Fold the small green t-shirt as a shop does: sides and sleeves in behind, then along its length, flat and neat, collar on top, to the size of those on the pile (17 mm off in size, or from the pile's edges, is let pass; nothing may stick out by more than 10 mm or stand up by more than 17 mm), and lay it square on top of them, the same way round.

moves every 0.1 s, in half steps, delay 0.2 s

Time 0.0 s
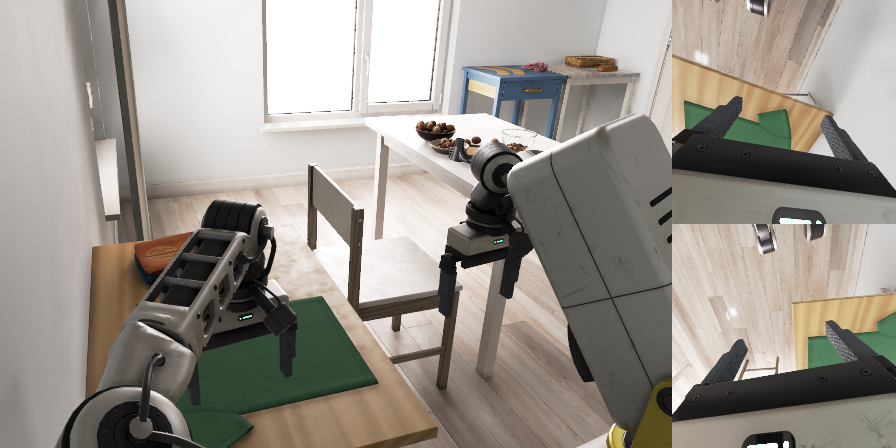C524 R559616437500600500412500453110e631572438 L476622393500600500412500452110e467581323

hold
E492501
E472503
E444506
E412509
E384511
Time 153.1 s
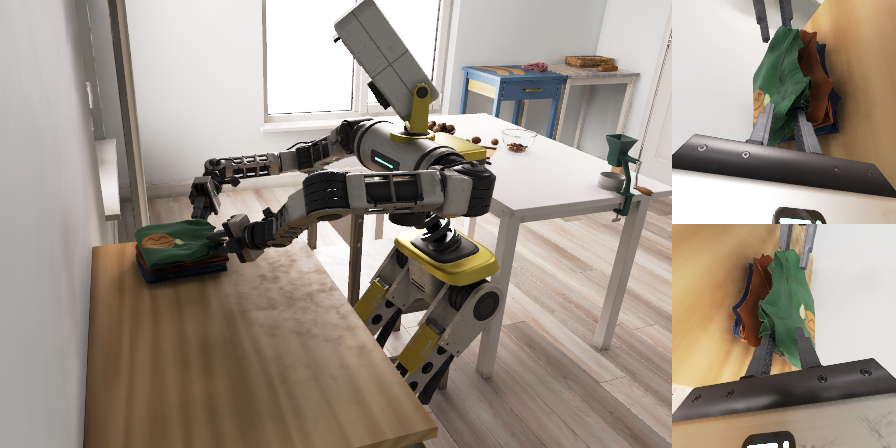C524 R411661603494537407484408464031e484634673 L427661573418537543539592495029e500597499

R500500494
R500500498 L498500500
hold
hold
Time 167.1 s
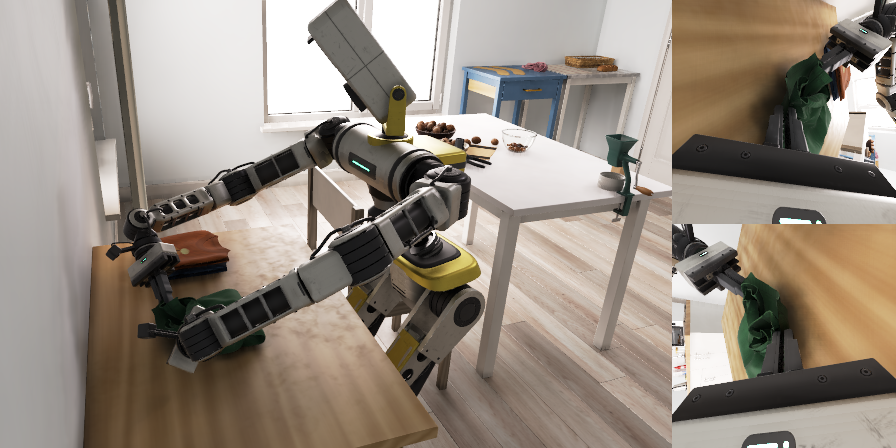C524 R416670512545556430427568507004e440634603 L433669483464556575532432566005e515604452

E583524
E554516
hold
hold
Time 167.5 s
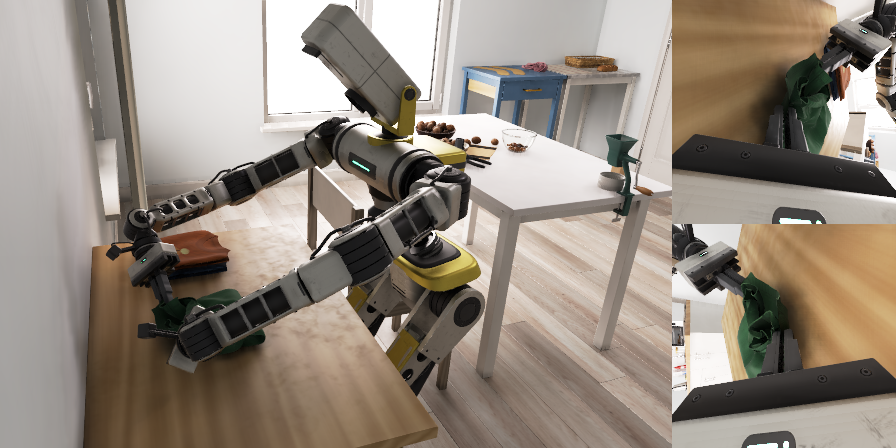C524 R416670512545556430427568507004e440634603 L433669482464556575532432566005e515604452

hold
hold
hold
hold
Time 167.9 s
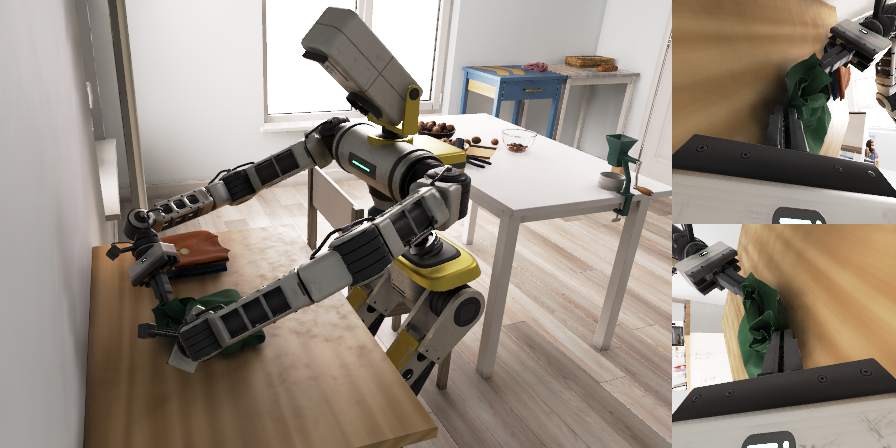C524 R416670512545556430427568507004e440634603 L433669482464556575532432566005e515604452

R498500504 L502500496
R496500507 L504500493
R498498508 L506498494
R502496505501500498510 L505496498500500500510
R505494503501500498506 L504494500500500500505
R505494503500500500509 L504494502500500500513
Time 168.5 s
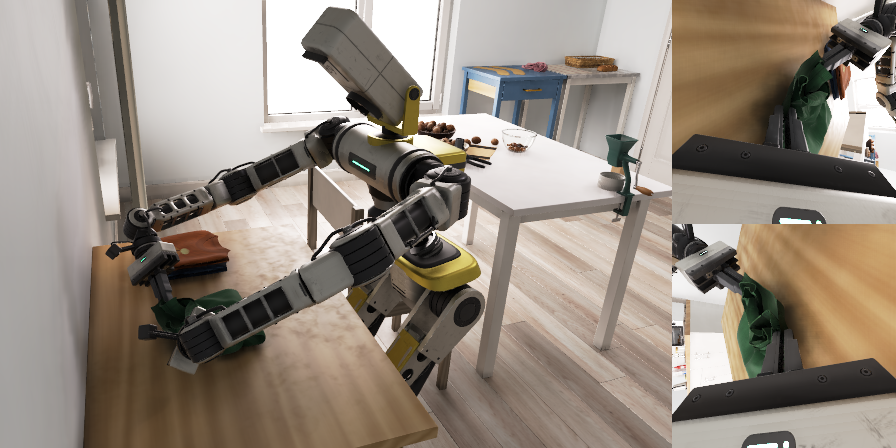C524 R416669513545556430427568507004e440634604 L434669482464556575533432566005e516604451

R503496504 L504494502
R503496504500500500507 L504496500500500500506
R498496508 L507498495
R492498514 L509500487
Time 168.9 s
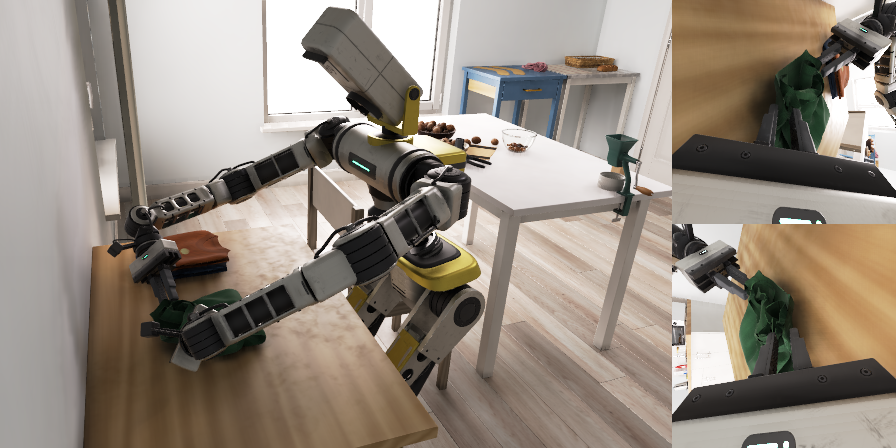C524 R417668514545556431427568507024e440634606 L434668482464556575533432566025e517602450

R489500521 L511498479
R486498526 L514498474
R484494530 L516494470
R482490529 L518492471
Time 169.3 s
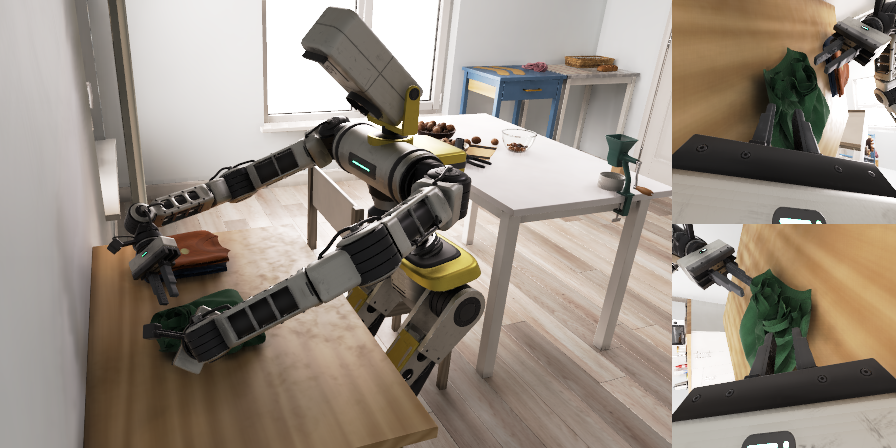C524 R415668517545556431427568507024e439633609 L437668478464556575533432566025e519602449

R483486527 L515486472e517502489
R488482523 L512482477
R492486514 L508488486
hold
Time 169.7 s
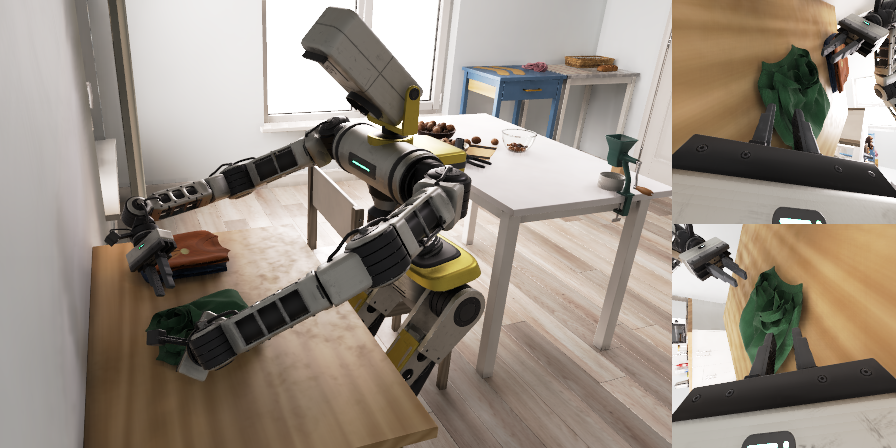C524 R412665524545556431427568507024e439631612 L440665472464556575533432566025e523602447

hold
hold
R501500494505506498503 L494500503498496495500
R500500487512512499504 L486500504497490489503
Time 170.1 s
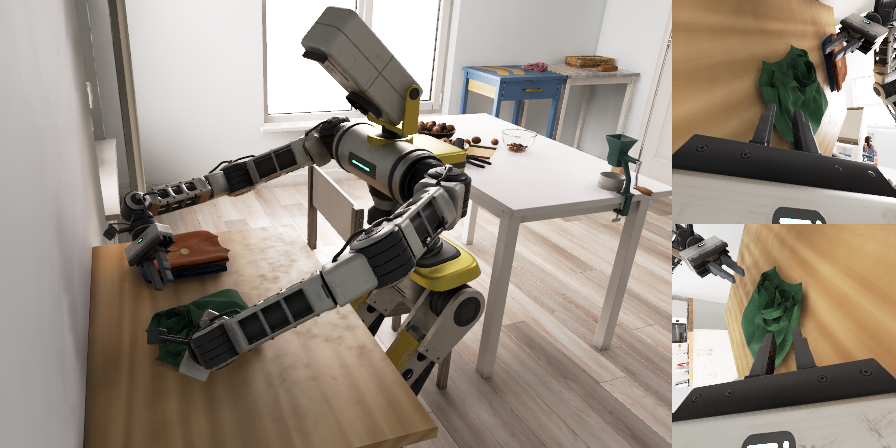C524 R411664525545556431427568507024e439631612 L441664471464556575533432566025e523602446

R498502483514514499500 L483500507494486486500
R499502481515516497503 L483500507492484485505
R500502479518518496500 L480502507493482483500e492482507
R499500481520518497503 L477502508492480482503e492486507
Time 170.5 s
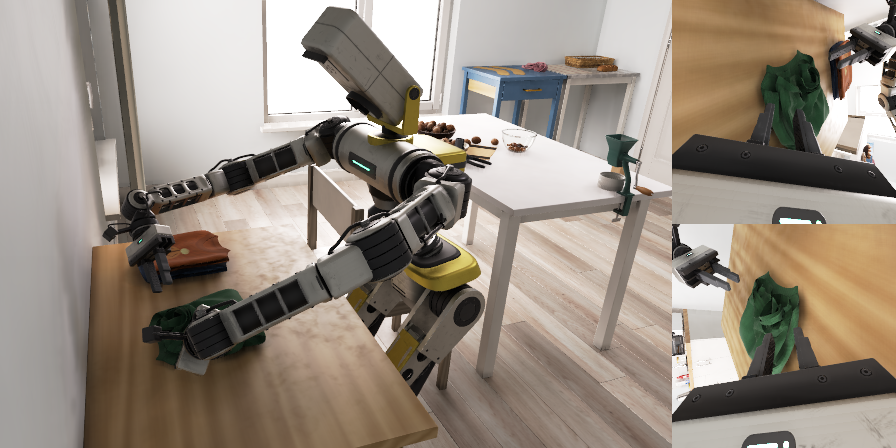C524 R411664521539562432430568521031e438630612 L437664472464562569519432571031e521598448

R498502478522520498500 L478502511493480480500e488486509
R498502478522522496503 L479500509491478479503e485484510
R500502479522522496500 L480504507491478479500e483482514
R501502480524524497503 L479504509491476479503e477480517
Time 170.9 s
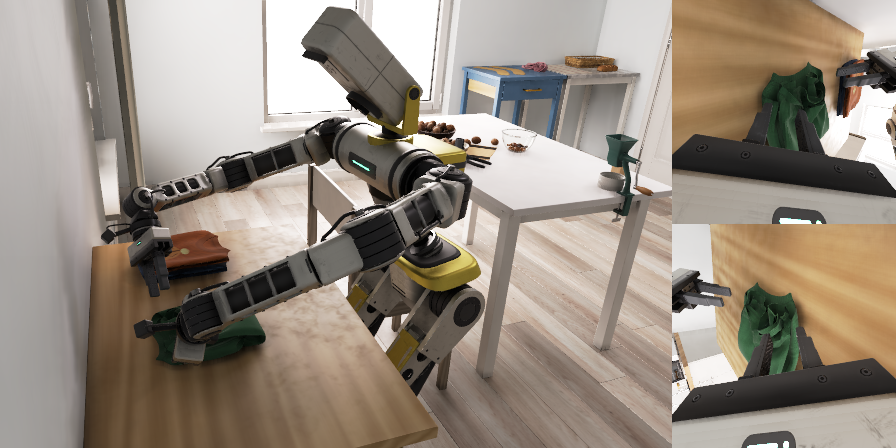C524 R410665517531572438436565542037e437627609 L433665474464572559497436577037e518595450

R501504482527524496500 L481506510490476476500e473486520
R498504483525524495503 L484504509490476476504e473486522
R500506484525524495500 L485504508490474476500e472486523
R503506486524524497503 L486506509490474476500e472486526
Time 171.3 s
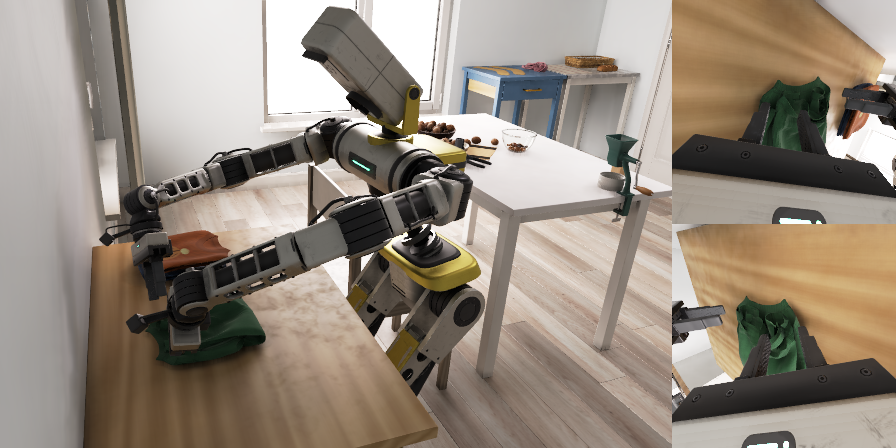C524 R410665512523582447448556564043e435622603 L429666476467582547473444578044e513592454

R503506486524524497500 L491508509490476476500e472492526
R502506488522522496500 L492506507491478479500e476496523
R503508490514514499500 L494508508496486486500e484502517
R504510493 L495512509500496496503e493514505
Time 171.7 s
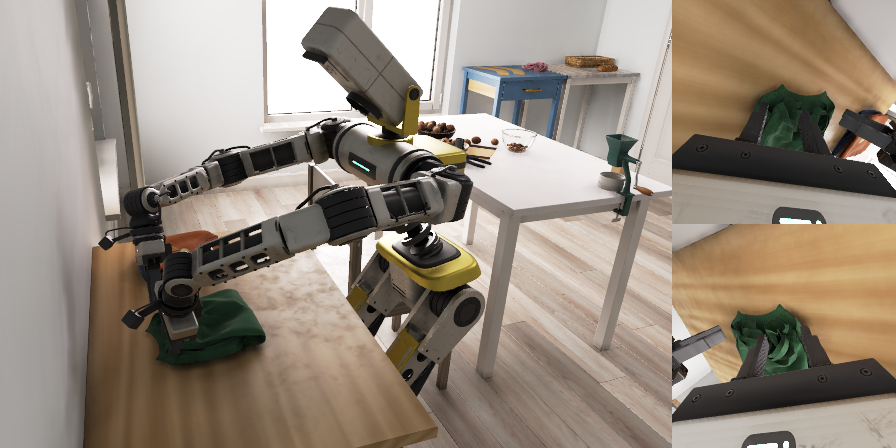C524 R411667509517590460463544582046e435618595 L426667478475590535450457575044e507590459

R504514493 L496516507e495518502
R503518495 L497518505e496514503
R503518495 L497516505e497514501
R502516496 L497516505e496512503
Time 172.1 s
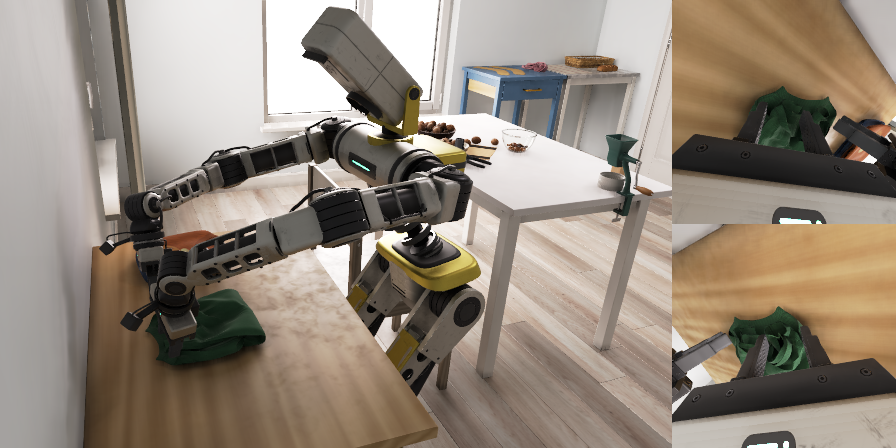C524 R412670508516591461464542583046e436619593 L425670480476591535448458574047e505593460

R504514497 L499516502e499510502
R503514499 L499512502
L499506502
hold
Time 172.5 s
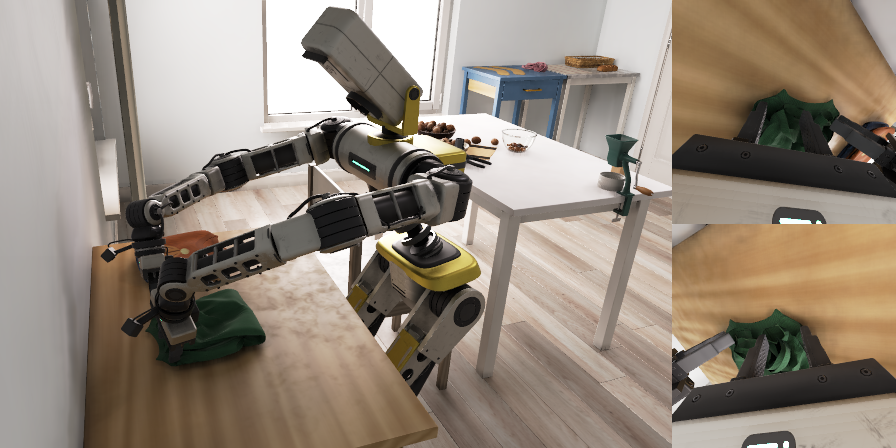C524 R412673507516591461464542583046e437620593 L425673480476591535448458574047e505595461

R500500500
hold
hold
hold
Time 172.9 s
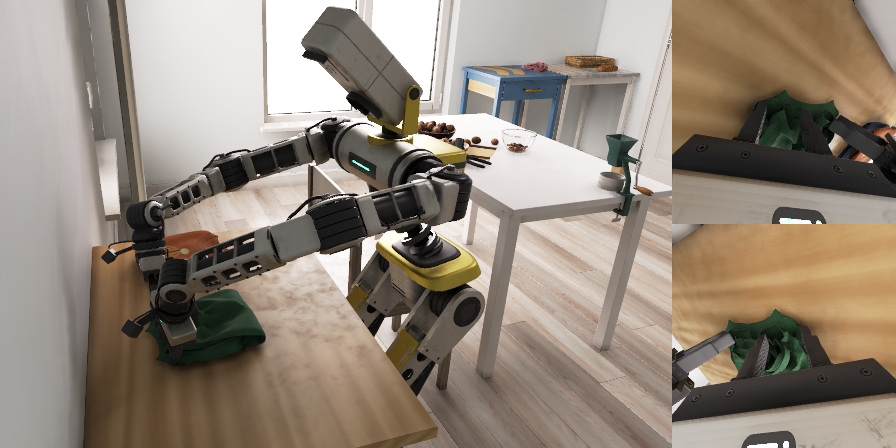C524 R412673507516591461464542583046e437621593 L425674481476591535448458574047e504595461

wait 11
R502502496501500498493 L499502502500500500492
R503504495501500498485 L499504502500500500484
R503504495 L499506502
R501506498500500500490 L499504502500500500493
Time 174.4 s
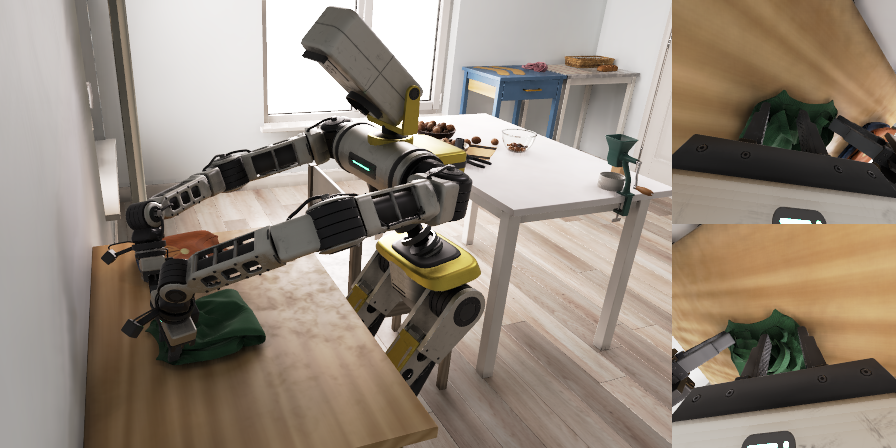C524 R413674507517591462464542584031e437621592 L425674481476591535448458574031e504596461

R502506496500500500490 L499504502
R502504496499500502493 L499504502500500500490
R502502496 L499502502500500500490
R502502496500500500495 L497502501500500500495
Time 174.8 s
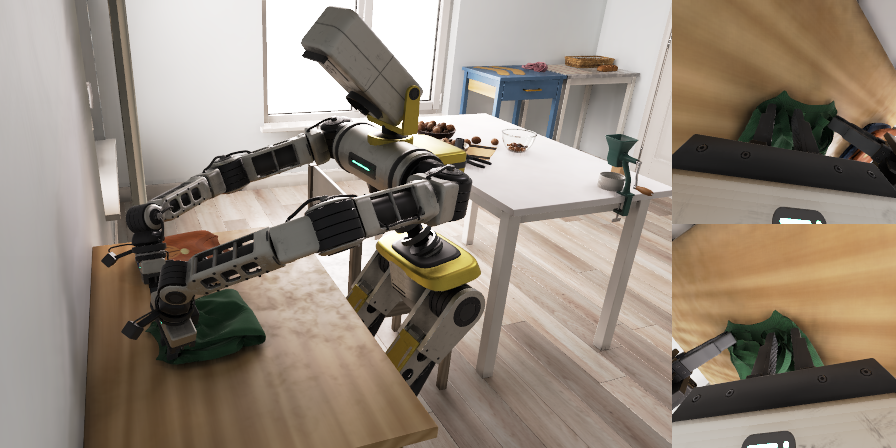C524 R413675506516591461464542583014e437621591 L425675481476591535448458574014e504596461

R502504496 L497504501
R502504496 L499504502
hold
hold
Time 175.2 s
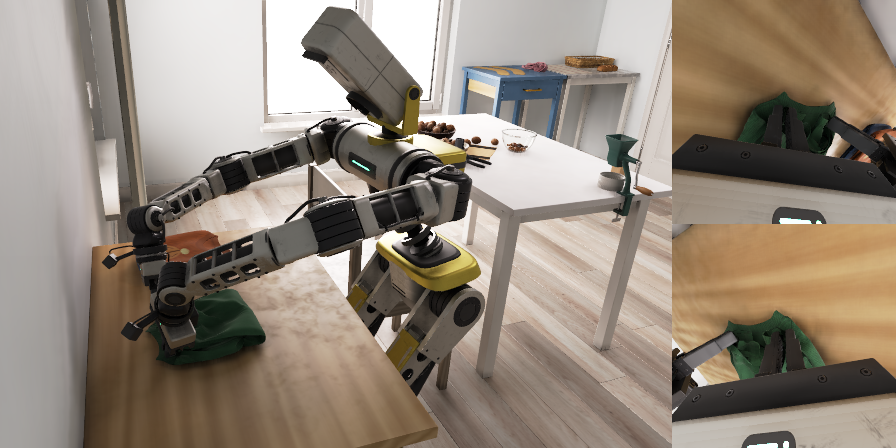C524 R413675505516591461464542583007e437621591 L424676482476591535448458574007e503597462

R500500500500500500495 L500500500500500500495
hold
hold
hold
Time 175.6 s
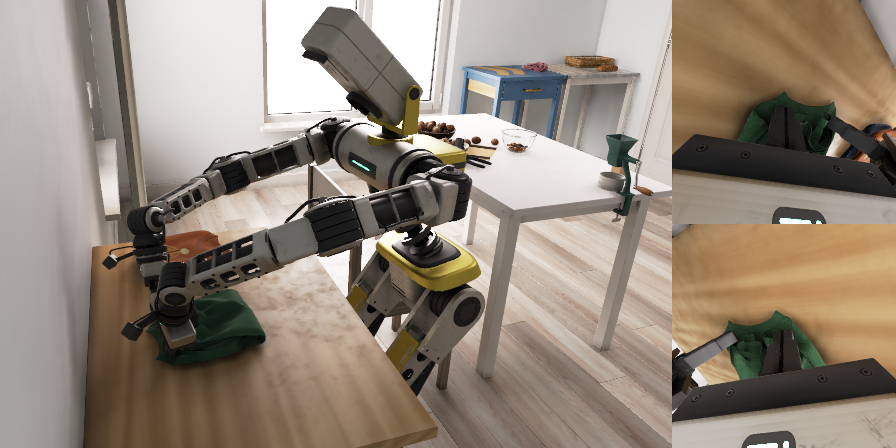C524 R413675505516591461464542583002e437621591 L424676482476591535448458574002e503597462

hold
R501494503 L503494499
R502488505 L506488501
R502480508 L511480501
R505474512 L515472501
R506468514 L520468501
R506466514 L520466501
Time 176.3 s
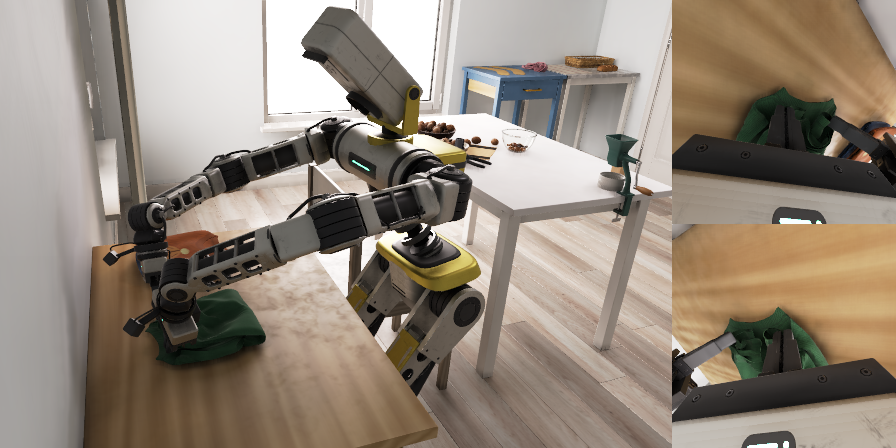C524 R414672507516591461464542583002e436620593 L426672482476591535448458574002e506593460

R504468514 L517466502
R505472512 L515470501
R504478509 L512478502
R502486505 L509484500
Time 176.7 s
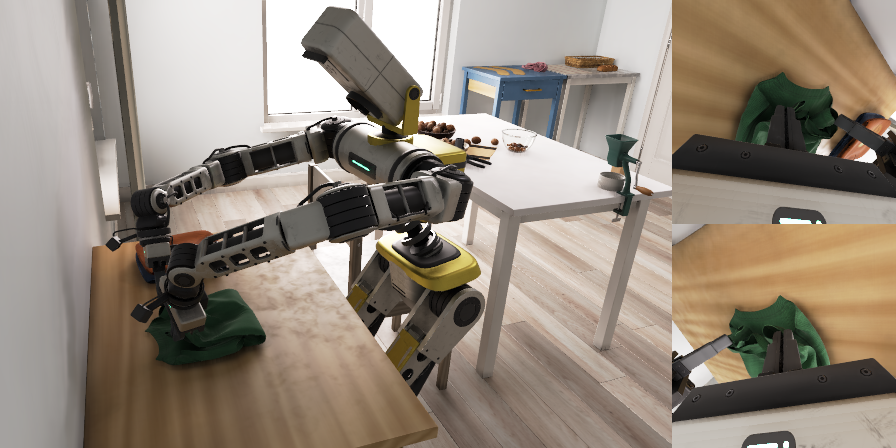C524 R415665510516591461464542583002e435617598 L430665482476591535448458574002e510587457

R501494503
R500498500 L500498500
hold
hold
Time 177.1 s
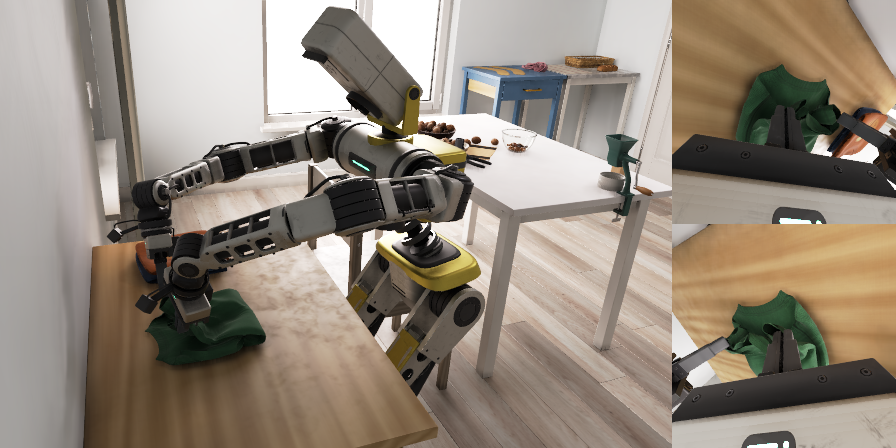C524 R416662511516591461464542583002e434617599 L431662482476591535448458574002e511585456

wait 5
R506484506495492502500 L508484502500508504500
R511466513491484504500 L516466504502516510500
R514458517488480505500 L520458504502520513500
R515462515488478505500 L522462505502520513500
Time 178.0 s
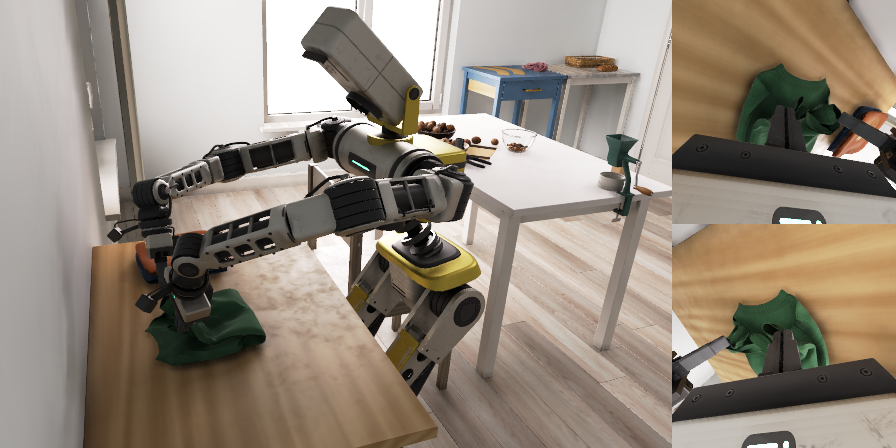C524 R416660512517590460461544581002e434616601 L432660483475590536452456576002e514584454

R517462516489478503500 L522462505502522513500
R520462518488478505500 L524460506500522513500
R522464519488478505500 L525462509501522514500
R522464519488478505500 L527464510502524513500
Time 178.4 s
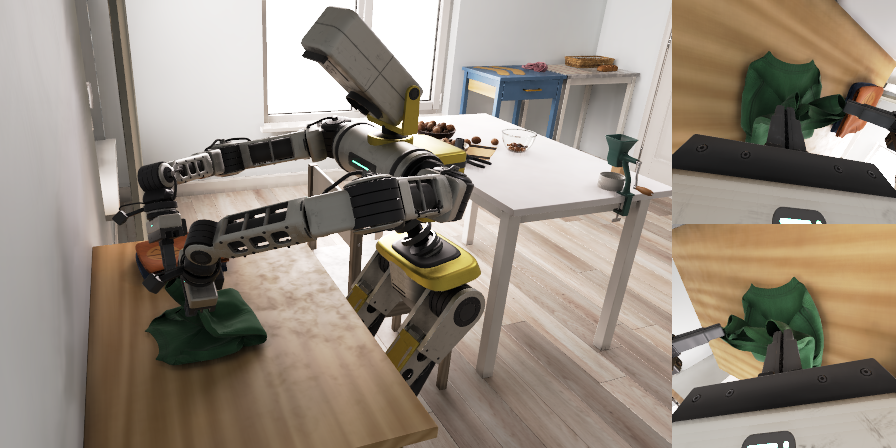C524 R420651515521587455446549569002e433615608 L437651484472587541469451582002e521581450

R524466519488476505500 L528466511502524513500
R525468520487474507500 L532468513501524514500
R528472520485474508500 L532472513500526516500
R528472520485474508500 L535472512500528516500
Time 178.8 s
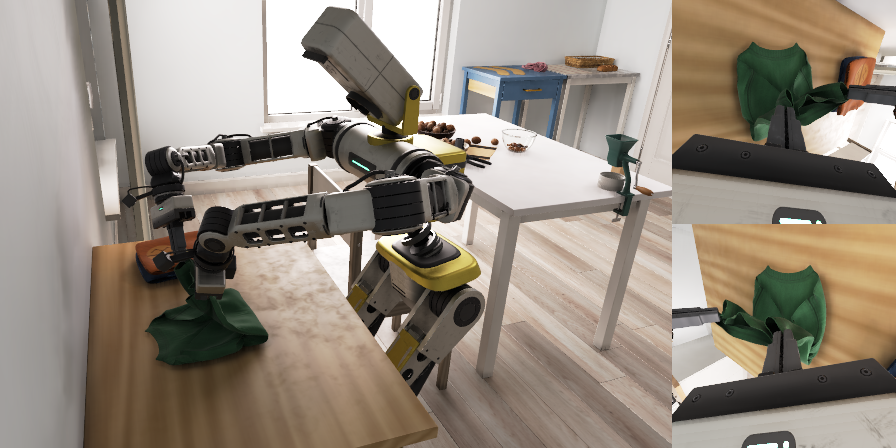C524 R425643519525583451433552554002e433614614 L443643486471583547489448585002e529580446

R532472521485472510500 L537472515501528519500
R535472523484470512500 L538472518500528521500
R539474525483470511500 L540474519499530520500e538500489
R539474525483470511500 L541474520499530520500
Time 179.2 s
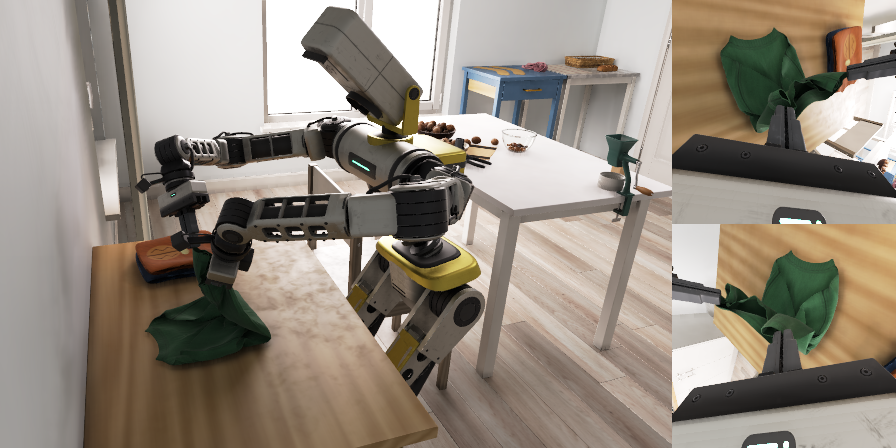C524 R432637524529580447420551532002e434614621 L451637489470579553515449585002e538582443

R541476524483470511500 L544478524500530521500
R543482525483470511500 L544480524500530521500
R543486525483470511500 L544486524499530520500
R545490526483470511500 L544492524498532521500
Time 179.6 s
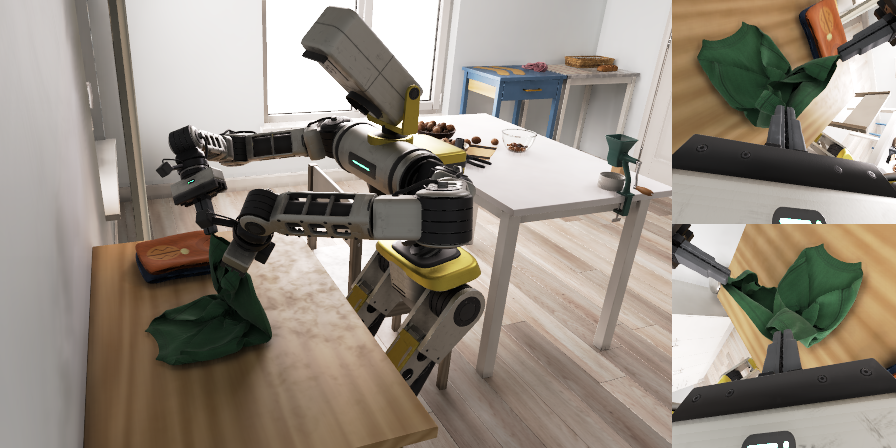C524 R441632530535575444411546506002e435615628 L461632494471575559541454579002e547583440

R543498525482470513500 L545498522499530522500
R543506525482470513500 L547506523499528522500
R544514524482472513500 L546516525498528524500
R546522525481472515500 L545522526498528524500
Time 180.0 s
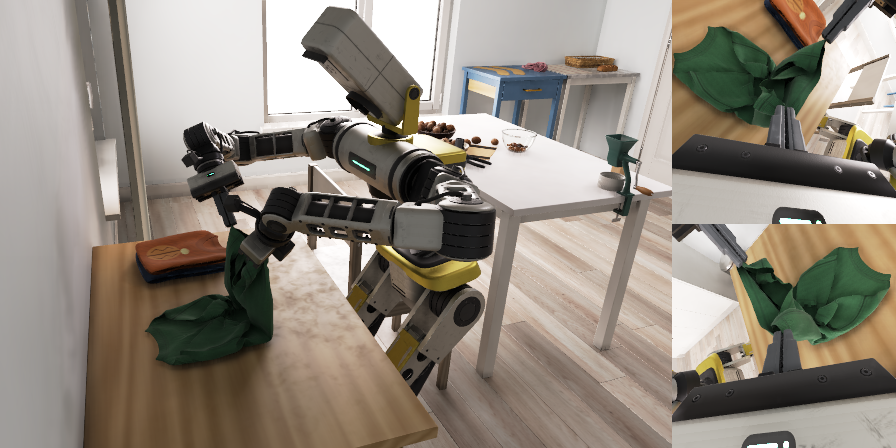C524 R450630535541571442409536480002e438618634 L471630499472571565565464567002e555587438

R545530526481472515500 L545528526498528524500
R545534526482472513500 L546534525497528523500e530520498
R546538525482472513500 L544538524497528523500e528518499
R544540524481472515500 L543540525498528524500e525522500
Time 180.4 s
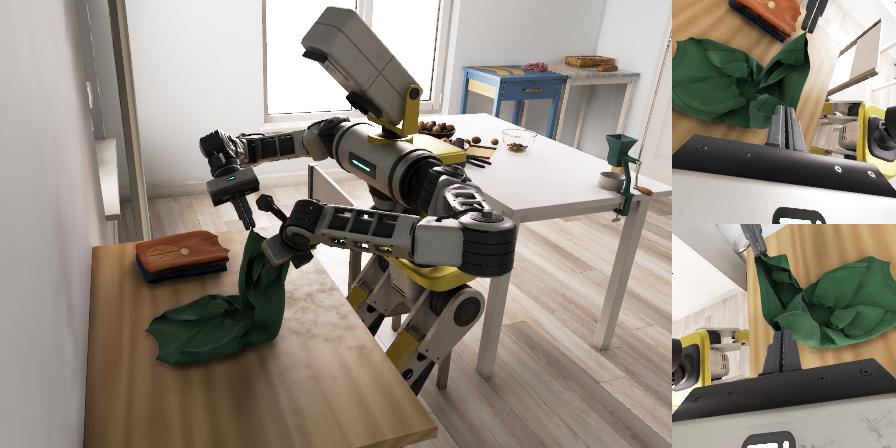C524 R460636541545567442413521456002e443622642 L481636505474567569583479551002e562593438

R542540523481474515500 L541540524498528524500e520520501
R541538524481474515500 L541538522498526521500
R540536524482474513500 L541534522498526521500
R539534521483476514500 L539534521497524523500
